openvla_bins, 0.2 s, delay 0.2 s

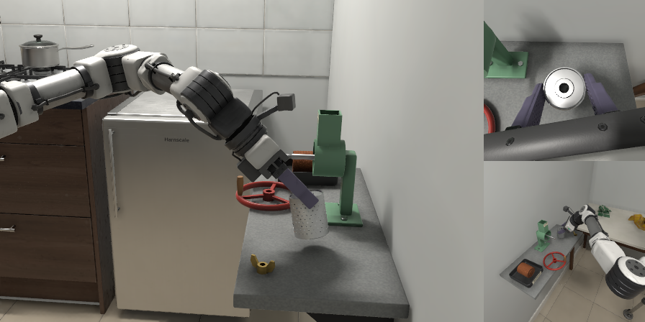R 102 55 846, 70 70 15, 7 14 -99, 55. Base. Camera 421, 1 -94 -33

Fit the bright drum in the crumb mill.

122 125 132 109 118 108 105 128 128 128
